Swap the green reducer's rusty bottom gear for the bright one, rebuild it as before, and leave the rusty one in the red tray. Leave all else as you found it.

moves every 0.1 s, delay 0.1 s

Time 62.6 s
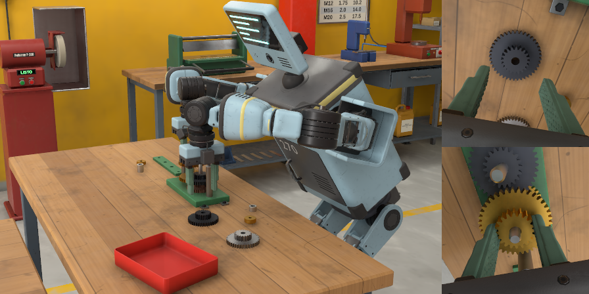C516 R476639700500600500410500457038e463593776 L484641638499600500591501542058e556595610

R500467500e507480499 L500462500
R500477500 L500472500
R500486500 L500484500
R500493500 L500493500
hold
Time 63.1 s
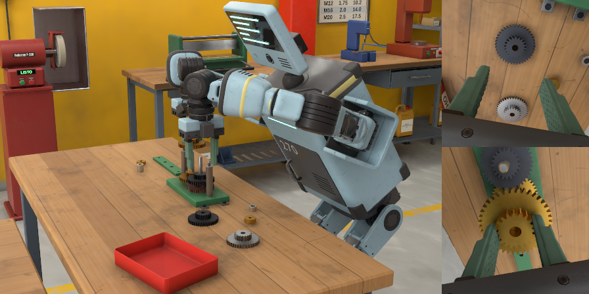C516 R476626700500600500410500457038e466586776 L484626638500600500591500542058e555586613

hold
R501499500
R500499501
R493499506
R485498512 L500500502
R477498521 L500500511
R470499527 L499500522
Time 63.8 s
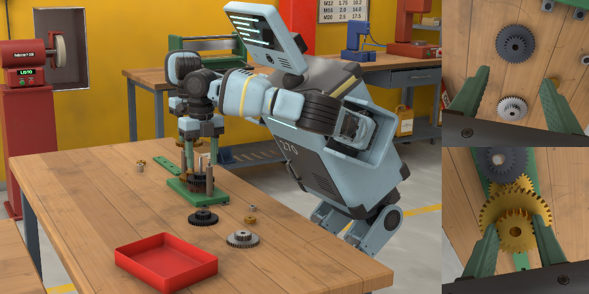C516 R474626702500600500410500457038e465586778 L484626638500600500591500542058e555586613

R465500531 L498500535
R464503531 L497501546
R466511529 L497501552e481491518
R469521527 L497500553
R474530523 L497500553
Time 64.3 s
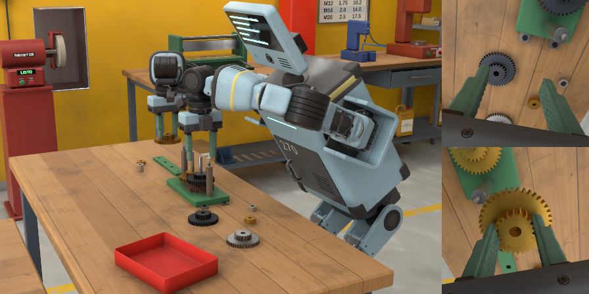C516 R454629719500600500410500457038e462591794 L483626659500600500591500542058e548583620

R477535520e497517520 L497503552
R479537518e498516518 L498514546
R482536517 L499527537
R486533512 L499535522
R490529508 L500537508e493514500
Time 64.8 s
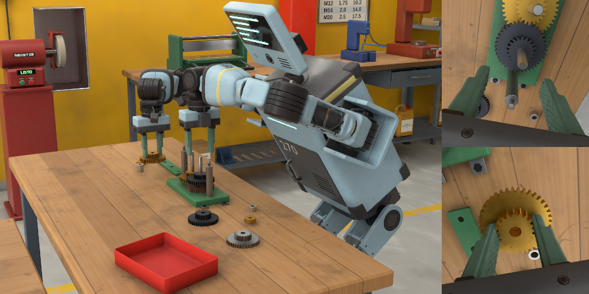C516 R442649730500600500410500457038e460601805 L482632685500600499591500542058e537583631

R495524504 L501533501e497512497
R499519501 L501526499
R500512500 L500517500
R501507500 L500510500
L500505500
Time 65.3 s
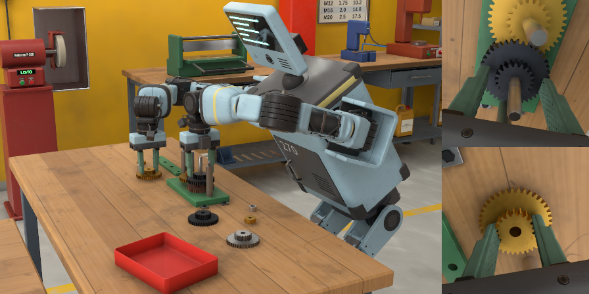C516 R439662732500600500410500456038e460608807 L481648687500600500591500542058e534589631

hold
R500499500
L501500500500500500460
L501500500500500500460
L500499500500500500460
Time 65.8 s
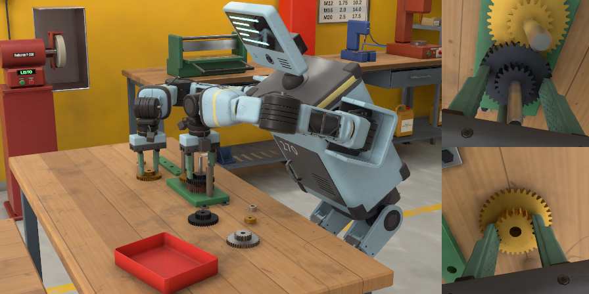C516 R439663732500600500410500457038e460608807 L482649687500600500591500542052e534590630

L500499500500500500462
R500501500500500500520
hold
hold
hold
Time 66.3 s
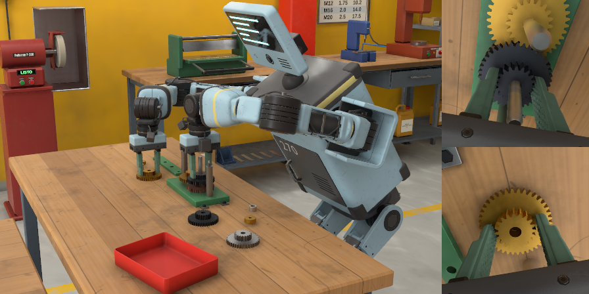C516 R439663732500600500410500457053e460608807 L482650687500600500591500542038e534590630

R500499500 L500498500
R500492500 L500491500
R501482500 L500480500
R501470500 L500467500
R501461501 L500457500
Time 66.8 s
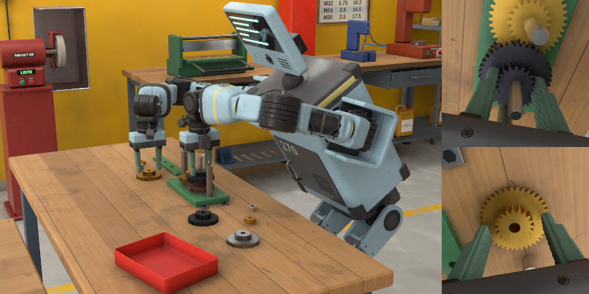C516 R439659732500600500410500457058e460607807 L481646687500600500591500542038e534589631

R501456500e503477496 L500458501
R501455500 L500464500
R500458500 L500474500
R500463500 L500484500
R500474500 L500492500
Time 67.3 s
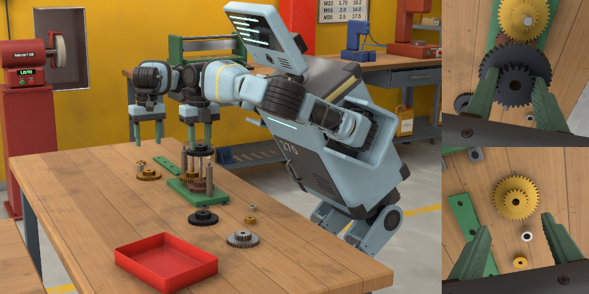C516 R439636732500600500410500457058e461596805 L482627687500600500591500542038e536581633

R501484500
R500492501
hold
hold
hold
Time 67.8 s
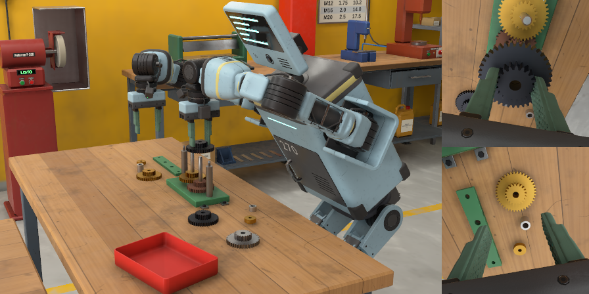C516 R439628733500600500410500457058e462592804 L482625687500600500591500542038e537580633

hold
L495498492
R501500499 L488499482
R507500493 L482499470e501503496
R515500487 L477501461e501505495
R524500479 L475507458500500500500e499510495
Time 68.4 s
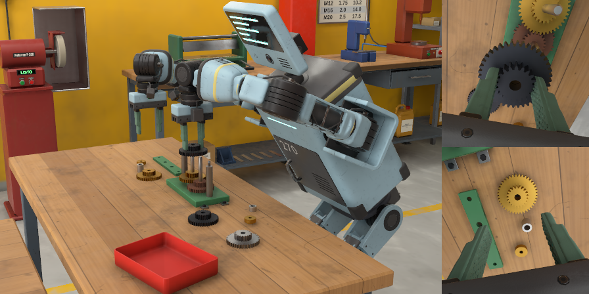C516 R440628732500600500410500457058e462592803 L477625679500600500591500542038e537581632

R531499473 L476517460e497515495
R535499470 L478527464e496518495
R537499469 L481535468e495521495
R537500468 L483538471e494523496
R537500468 L484538473e494521498
